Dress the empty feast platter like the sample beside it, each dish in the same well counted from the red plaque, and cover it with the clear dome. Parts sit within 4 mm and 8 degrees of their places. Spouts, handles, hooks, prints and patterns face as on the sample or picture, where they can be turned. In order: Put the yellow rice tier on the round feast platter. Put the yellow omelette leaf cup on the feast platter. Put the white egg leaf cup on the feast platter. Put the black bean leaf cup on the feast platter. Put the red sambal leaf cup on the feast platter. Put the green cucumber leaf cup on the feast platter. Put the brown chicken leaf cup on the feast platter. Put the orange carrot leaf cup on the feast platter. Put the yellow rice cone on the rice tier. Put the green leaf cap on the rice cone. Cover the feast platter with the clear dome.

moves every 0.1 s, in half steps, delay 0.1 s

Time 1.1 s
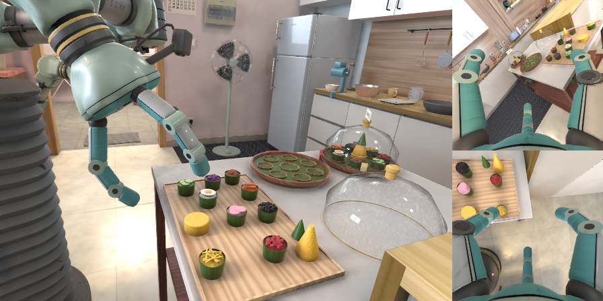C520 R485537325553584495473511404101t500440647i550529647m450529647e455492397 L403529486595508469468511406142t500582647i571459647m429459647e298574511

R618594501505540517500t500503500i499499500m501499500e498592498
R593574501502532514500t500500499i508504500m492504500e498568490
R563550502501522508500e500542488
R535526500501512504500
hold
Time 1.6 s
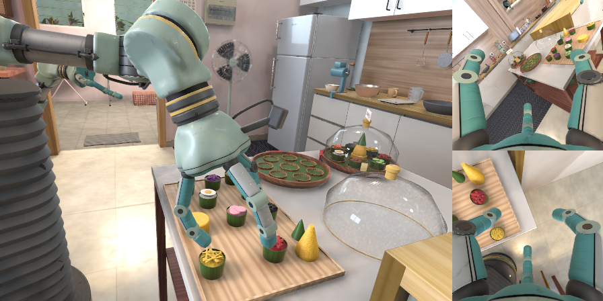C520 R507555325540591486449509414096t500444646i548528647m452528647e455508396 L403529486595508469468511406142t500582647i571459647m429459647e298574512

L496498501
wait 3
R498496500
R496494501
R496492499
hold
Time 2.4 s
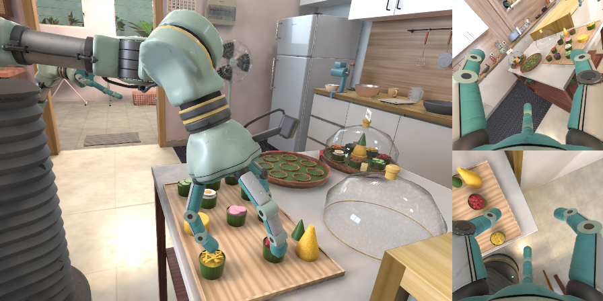C520 R508556325540591486448509415097t500444646i549528647m451528647e455509396 L403529486595508469468511406142t500582647i571459647m429459647e298574511

hold
hold
hold
B501501499
B505504497
B510509492
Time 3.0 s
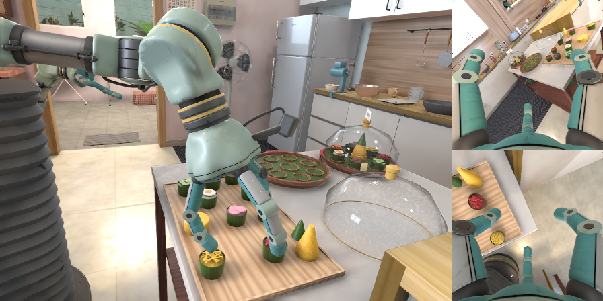C520 R507556324540591486448510415097t500444646i549528647m451528647e455508396 L403529486595507468468512406142t500582647i571459647m429459647e299574512

B517514487
B523519483
B530523479
B535528475
B540532470
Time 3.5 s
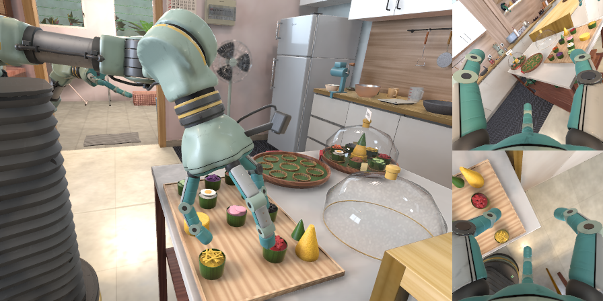C520 R505556328539591484443509418097t500444646i549528647m451528647e456508402 L409529495593507463463511408142t500582647i571459647m429459647e305574524

B544535467
B548538464
B552541462
B555543460
R498496502 B558545458
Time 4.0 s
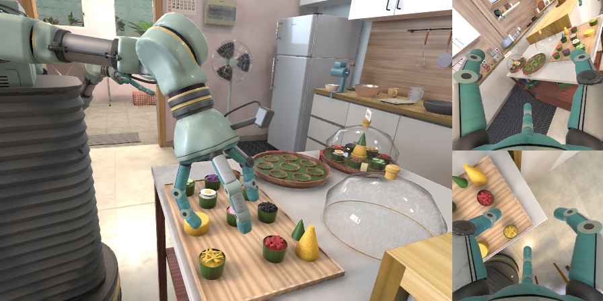C520 R501556336537591479434509426097t500444646i549528647m451528647e461508414 L426529513588507452452511413142t500582647i571459647m429459647e325574554

B560546457
B561547456
B561547456
B560547456
B559546457
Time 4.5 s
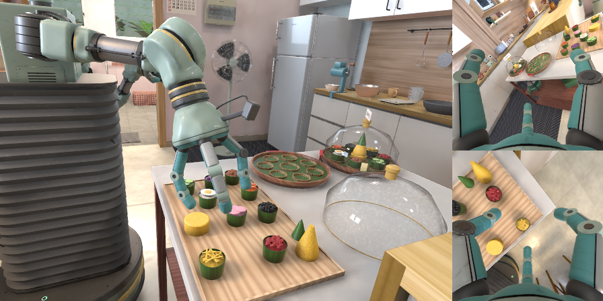C520 R497556347533591473423509437097t500444646i549528647m451528647e470508430 L451529534579507439439511422142t500582647i571459647m429459647e357574589

B557545458
B555543459
B552541462
B549538465
B545535468
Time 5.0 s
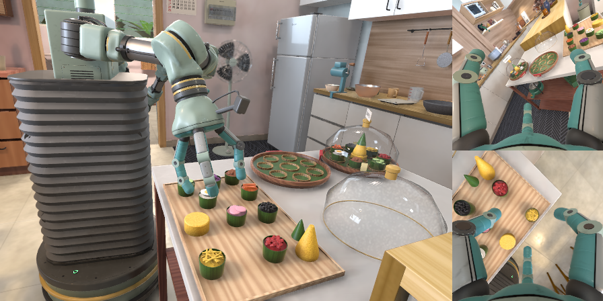C520 R495556358529591469415509448097t500444646i549528647m451528647e480508444 L475529549570507429428511431142t500582647i571459647m429459647e391574618

B540531470
B534527474
B528523479
B523519483
B517514488
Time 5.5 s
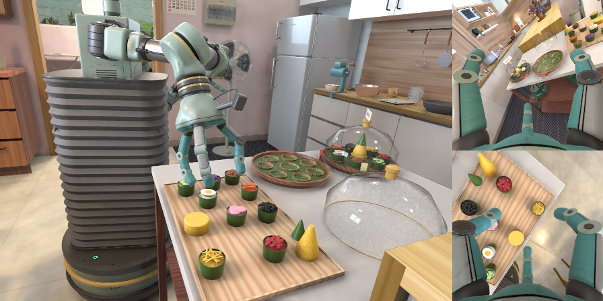C520 R494556365526591466410509456097t500444646i549528647m451528647e488508452 L493529557563507422422511438142t500582647i571459647m429459647e417574634

B511509492
hold
B506501495
B514501489
B527503480
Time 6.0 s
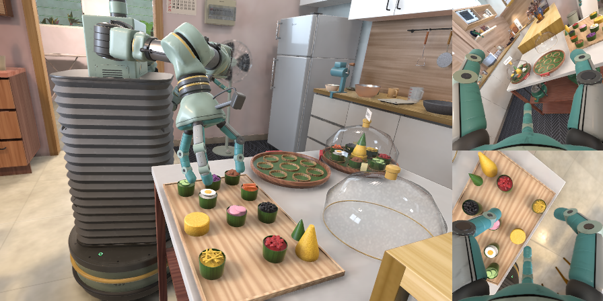C520 R493555365525591466409510459097t500444646i549528647m451528647e490508455 L497528558561507421421512440142t500582647i571459647m429459647e425574638

B538505473
B546506468
B552506464
B555505461
B556505459
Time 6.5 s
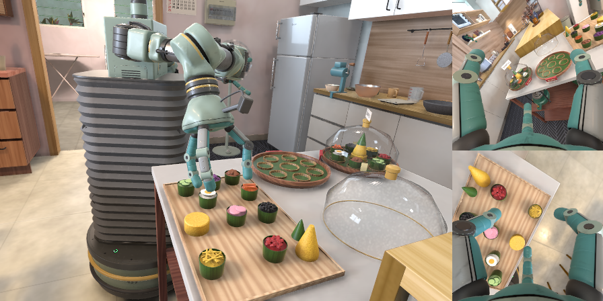C520 R497556360521591463406509469097t500444646i549528647m451528647e501509450 L521529551552507415415511449142t500582647i571459647m429459647e453574638

B554505461
B550505464
B543505469
B534504475
B523503483
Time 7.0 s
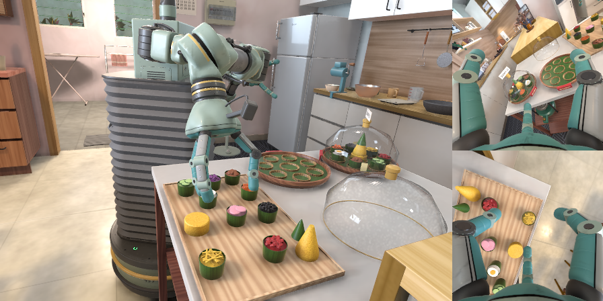C520 R498556352516591461402509481097t500444646i549528647m451528647e514508440 L546529538541508409409511460142t500582647i571459647m429459647e491574633

B512501492
hold
hold
hold
hold
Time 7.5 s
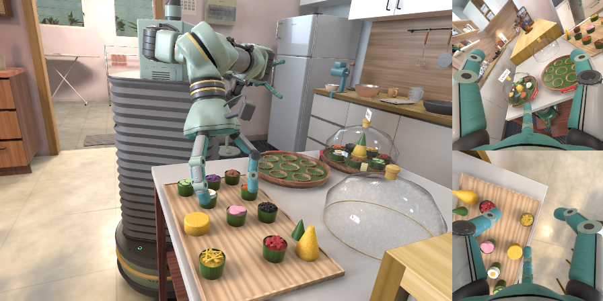C520 R497556351516591461402510483097t500444646i549528647m451528647e516508437 L549529536539507408408512462142t500582647i571459647m429459647e500574631

hold
hold
hold
hold
R493502509502500502500t500507500i495497500m505497500
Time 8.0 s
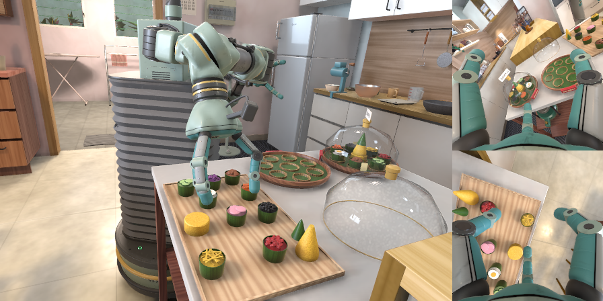C520 R498556351515591461402509483097t500444646i549528647m451528647e517508437 L550529536539508408408511462142t500582647i571459647m429459647e500574631

R491510522509500503500t500513500i490494500m510494500
R480534550522500509500t500512500i490494500m510494500
R467556580534500513500t500510500i490495500m510495500
R455578609548500519500t500506499i491495499m509495499
R447588622554500520500t500502500i498499500m502499500
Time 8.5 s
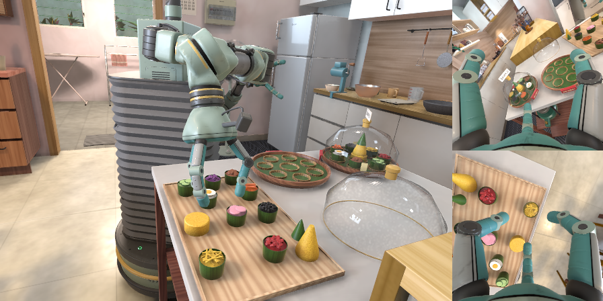C520 R493563360510596474401506484068t500459646i537521647m464521647e517509439 L550529536539508408408511462142t500582647i571459647m429459647e500574631

R452590613550500518500t500507499i491495498m509495498
R460582592541500516500t500500501i501500500m499500500
R474566561526500510500
R485550535i503502501m497502501
R492530515507500503500
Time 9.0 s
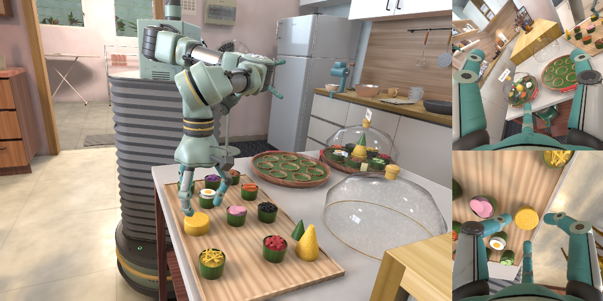C520 R486578377501600498401501485064t500460647i535520646m465520646e517514440 L550529536539508408408511462142t500582647i571459647m429459647e500574631

hold
hold
hold
hold
R500506502
R502518502
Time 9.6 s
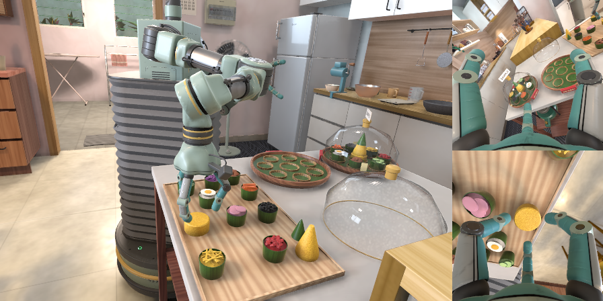C520 R486581378500600500401500485065t500460647i535520647m465520647e517517440 L550529536539507408408511462142t500582647i571459647m429459647e500574631

R502532502e495532505
R500540502
R498536502
R498526502t500505500i497498500m503498500
R498516502t500506500i496497500m504497500 L498498502
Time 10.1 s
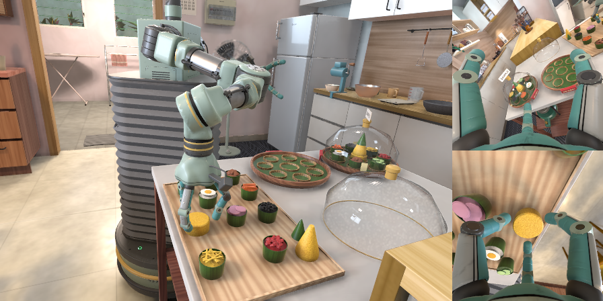C520 R486588378500600500401500485065t500460647i535520647m465520647e516522441 L550529536539508408408511462142t500582647i571459647m429459647e500574631

Ri496497500m504498500
Rt500506500i496498500m504498500
Rt500506500i496498500m504498500
Rt500501500i499500500m504498500
Rt500503499i496498499m504498499
R500486502t500506498i492495498m507495498
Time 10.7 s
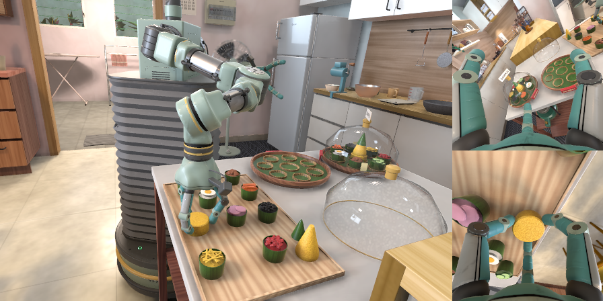C520 R486589378500600500401500485054t500467647i531518647m470518647e516523441 L550529536539507408408511462142t500582647i571459647m429459647e500574631

R505470507m507496498
R521440527
R541418552
R569420586i494496498
R592438615
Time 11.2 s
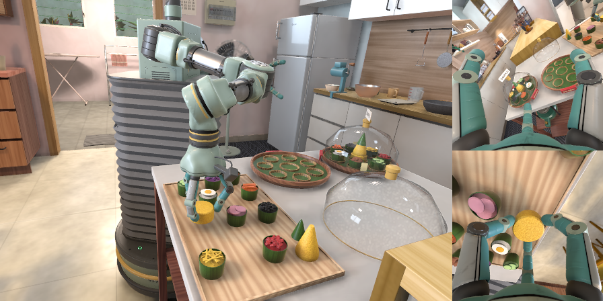C520 R490582382500600500401500485052t500468647i530517647m470517647e519519444 L550529536539508408408511462142t500582647i571459647m429459647e500574631

R609464634
R617484643500500500500e562482668
R619496647e549488674
R617500647e534492673
R618500649
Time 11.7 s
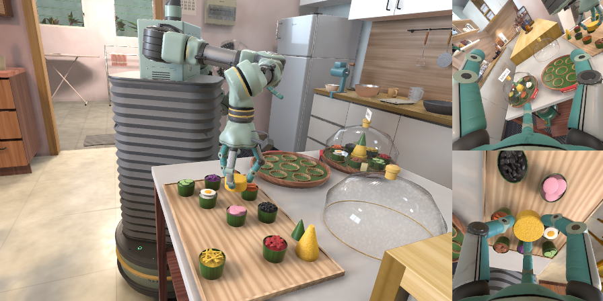C520 R513576410500600499401500485051t500468647i529517646m470517647e533512477 L550529536539507408408511462142t500582647i571459647m429459647e500575631

R615500643
R597500622
R576500595
R559500573
R550500561e496468560
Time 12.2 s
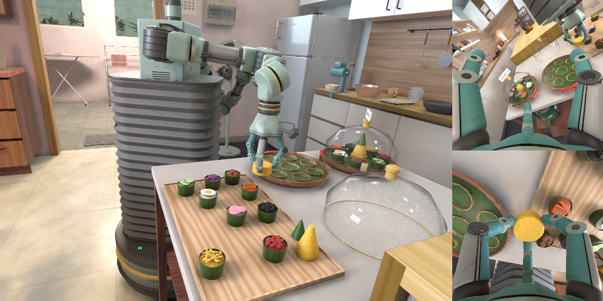C520 R530577431500600499401500485051t500468647i529517646m470517647e534509499 L550529536539507408408511462142t500582647i571459647m429459647e500574631

R548500559e498410537 Le502500498
R561500575e494350527
R579500597e487326518
R596498618e479342518
R607498630e474374516
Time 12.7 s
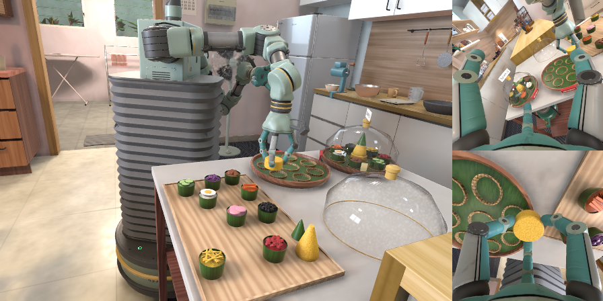C520 R541578445500600500401500486051t500468647i529517646m470517647e533492508 L550529536539507408408511462142t500582647i571459647m429459647e500575631

R599506620e480420513
R581520598m506495498e489464508
R553530564e500498500
R528536536e505516495
R510528514
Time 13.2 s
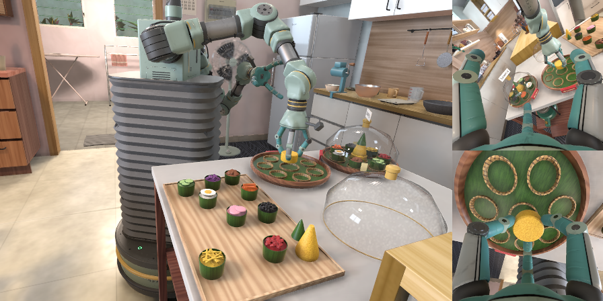C520 R558582466500600499401500485051t500468647i529517646m470517647e529476510 L550529536539507408408511462142t500582647i571459647m429459647e500574631

hold
R498506500
hold
hold
hold
hold
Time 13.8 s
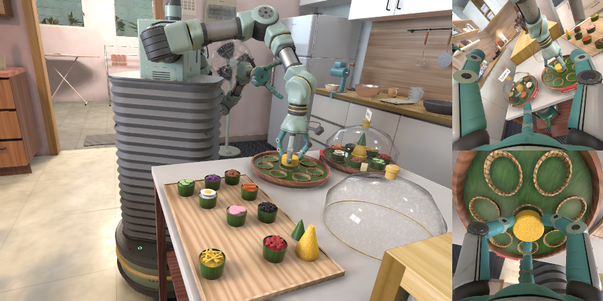C520 R559584466500600500401500485051t500468647i529517646m470517647e530478510 L550529536539507408408511462142t500582647i571459647m429459647e500575631

hold
R497498496
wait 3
R498500498
R498508498
R498516500
R498520500
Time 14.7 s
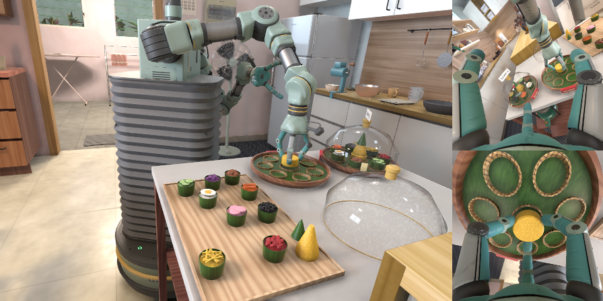C520 R559585466500600500401500485051t500468647i529517646m470517647e530478510 L550529536539507408408511462142t500582647i571459647m429459647e500575631

R498518500t500504499i496498499m505497499
R500512500t500501500i499499500m502499500
R498506500t500499500i501500500m499500500
R498502500t500498500i502501500m498501500
Rt500497500i503502500m497502500
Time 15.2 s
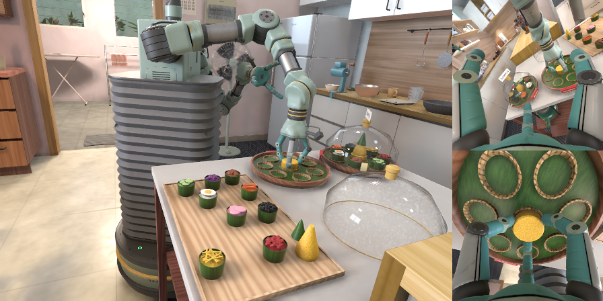C520 R559588466500600500401500485053t500467647i531517647m469518647e531481509 L550529536539507408408511462142t500582647i571459647m429459647e500575631

Rt500496500i503502500m496502500
R498496498t500495500m498501500
R497486496t500497500i501500500
R495470493497500496500
R484442476492500491500e487454506
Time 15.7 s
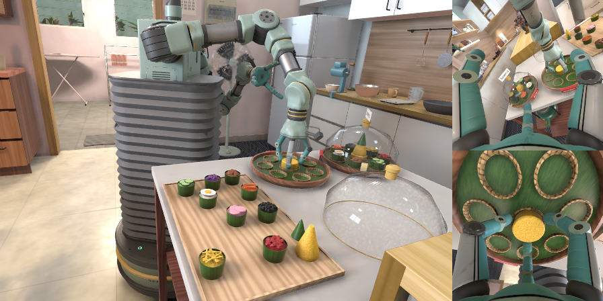C520 R559588466500600500401500485062t500461647i534519647m466519647e530480509 L550529536539507408408511462142t500582647i571459647m429459647e500575631

R470420452485500484500e479422495
R450418419478498477500e479418481
R433434391471496472500t500502500i498499500m502499500e484432466
R425460377467496471500t500505499i495498499m505497499e495466456
R422480373465496469500t500502500i498500500m502499500e506502463
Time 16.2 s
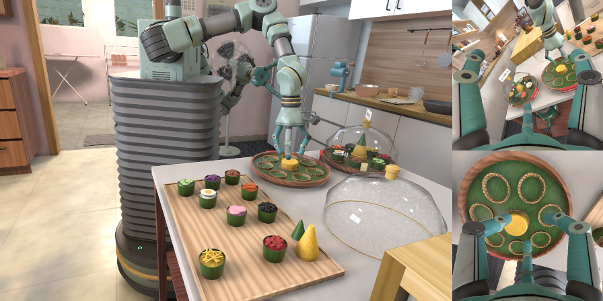C520 R554576456511599491402509484061t500462647i533519647m467519647e527468508 L550529536539507408408511462142t500582647i571459647m429459647e500575631

R420494371465496469500e518540465
R417500364463496470500t500499500e527574457
R413500350461496470500
R411498342463494472500
R410498336468494477500
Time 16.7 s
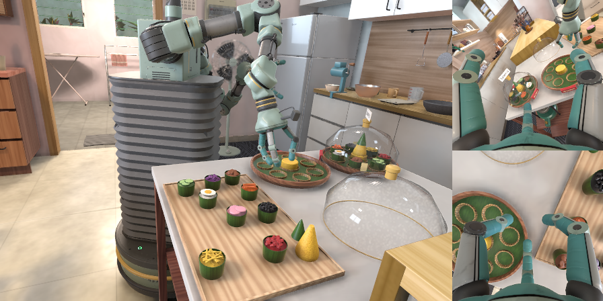C520 R538574428532589468406526477056t500464647i531518646m469518647e532477496 L550529536539507408408511462142t500582647i571459647m429459647e500575631

R410498336
R410500336489496496500
R411500338501496506500
R413500340510496514500
R413498340518494523500
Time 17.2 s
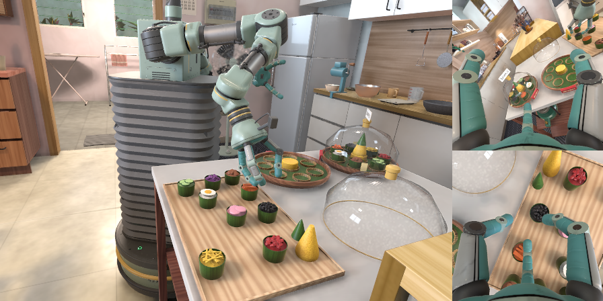C520 R522575396539584461409529471057t500464647i531518646m469518647e529485464 L550529536539507408408511462142t500582647i571459647m429459647e500575631

R413498338525496530500e435520349
R413498338530496536500
R413498340530496538500
R416496350530496536500
R423498363528496534500
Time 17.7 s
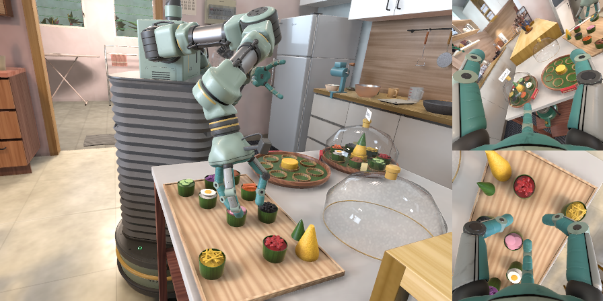C520 R508576369524594476406517472057t500464647i531518646m469518647e518488440 L550529536539507408408511462142t500582647i571459647m429459647e500574631

R435506389523496529500
R452516417518498523500
R470522450510498514500
R486522476
R495516493
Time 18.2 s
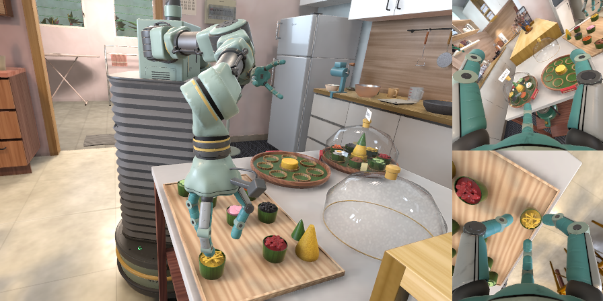C520 R496578348506599492404504472057t500464647i531518646m469518647e500498419 L549529536539508408408511462142t500582647i571459647m429459647e500574631

hold
hold
R498498502500500500500
hold
hold
hold
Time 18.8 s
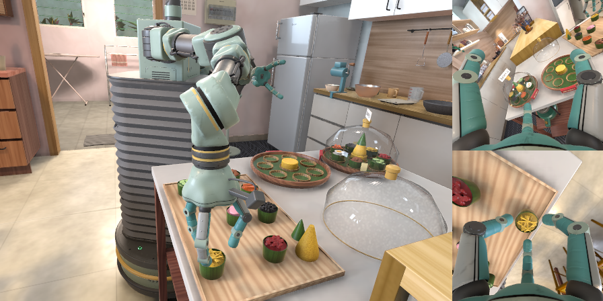C520 R495581347505600493404503471057t500464647i531518646m469518647e498500418 L550529536539507408408511462142t500582647i571459647m429459647e500574631

hold
hold
R499494504
R501494506
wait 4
R499506504
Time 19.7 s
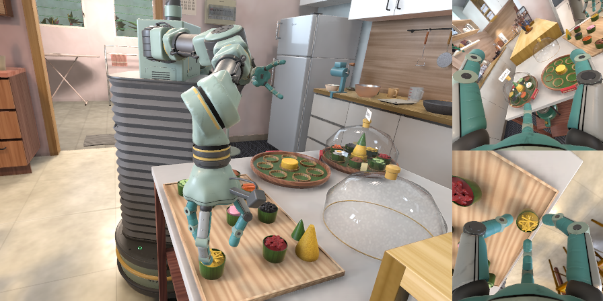C520 R495580347505600493404503471057t500464647i531518646m469518647e498500418 L550529536539507408408511462142t500582647i571459647m429459647e500574631

R499518504
R499532504
R498540502498500500500
R498536502
R498526502t500504500i497498500m504498500
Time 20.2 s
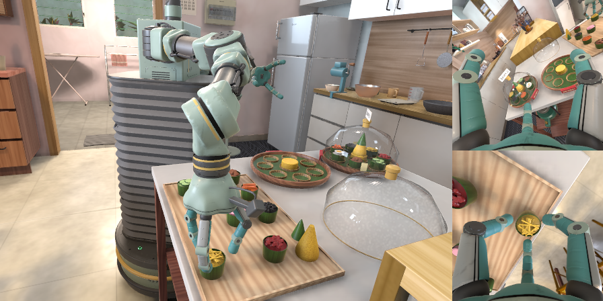C520 R495586347505600493404503471057t500464647i531518646m469518647e498503418 L550529536539508408408511462142t500582647i571459647m429459647e500574631

R498514502500500500500t500505500i496497500m505497500
R498506502t500505500
R498502502t500505500i496497500m505497500
R498498502t500505500i496498500m505497500
R499486504t500501500i499500500m501500500
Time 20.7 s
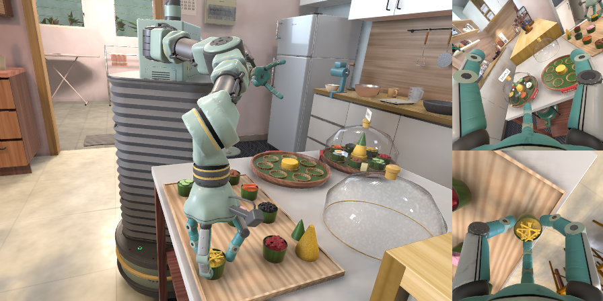C520 R496589347505600493404503471046t500470647i527516647m474515647e497506418 L550529536539507408408511462142t500582647i571459647m429459647e500574631

R501472508t500503499i495498499m505497498
R516444526500496500500t500505498i492496497m508496497
R534420549500490500500
R563418585500484500500t500506498i492495497m508495497
R582434614500478502500
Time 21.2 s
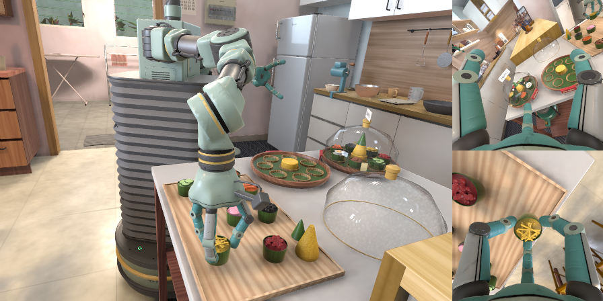C520 R500580353505600493405503468043t500471646i526515646m475515647e505498423 L550529536539508408408511462142t500582647i571459647m429459647e500574631

R599460634500476502500
R605480643500474502500e598466630
R607494647500472500500e586472630
R608500649500472500500
R608500649500472500500
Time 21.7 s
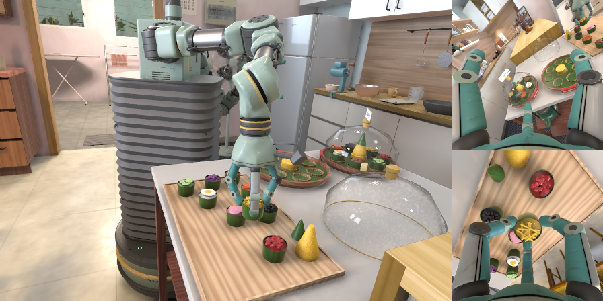C520 R517575376506600494411502454043t500471646i526515646m475514647e520491442 L550529536539508408408511462142t500582647i571459647m429459647e500575631

R610500650502472500500
R610500650502472500500
R610500650502472500500
R610502650500472500500
R608502649500472500500
